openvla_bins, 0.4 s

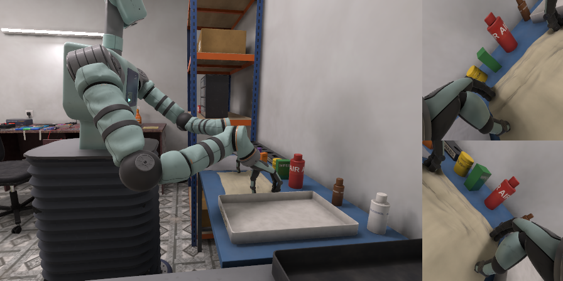R 171 161 702, 2 98 19, 99 -4 13, 54, tips 13 6 104, 18 72 105, 3 72 105. L 147 122 899, 1 98 20, -99 4 -13, 53, tips 12 -7 104, 18 -72 105, 3 -72 105. Base. Camera 308, 1 -98 -19

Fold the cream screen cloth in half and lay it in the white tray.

127 135 129 128 128 128 171 128 128 128 128 128 128 128 128 128 128 135 130 128 128 128 169 128 128 128 128 128 128 128 128 128 128 128 128
